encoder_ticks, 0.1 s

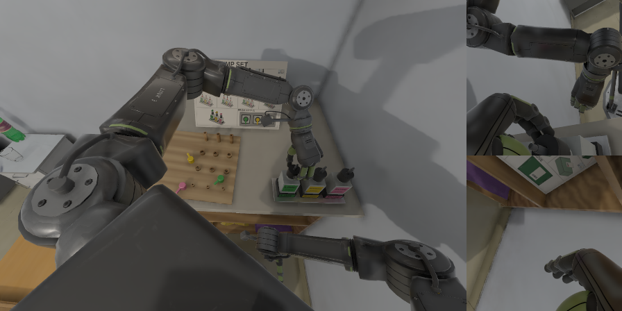R joints 57 2 -125 94 -134 95 -82, 241 -76 686, -36 -56 -75, 91 -4 -40, 96, tips 15 -12 123, 21 106 124, 4 106 125, -13 107 122, -28 104 102. L joints 90 32 -104 87 129 -64 -79, 433 66 945, -1 -1 -100, 50 86 -1, 32, tips 15 -21 124, 24 -69 125, 6 -69 126, -10 -43 56, -22 -42 51. Torso joints 457. Base. Head 37 53. Camera 82 47 1417, 47 36 -80, 61 -79 0
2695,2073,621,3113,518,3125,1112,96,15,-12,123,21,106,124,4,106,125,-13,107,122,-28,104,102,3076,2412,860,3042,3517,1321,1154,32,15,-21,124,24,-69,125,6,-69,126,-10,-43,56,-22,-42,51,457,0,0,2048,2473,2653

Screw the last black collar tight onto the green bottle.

2701,2075,623,3125,521,3132,1115,96,15,-12,123,21,106,124,4,106,125,-13,107,122,-28,104,102,3071,2310,872,2918,3536,1109,891,17,15,-36,121,23,-62,124,6,-62,123,-11,-42,56,-21,-42,51,452,0,0,2048,2473,2653
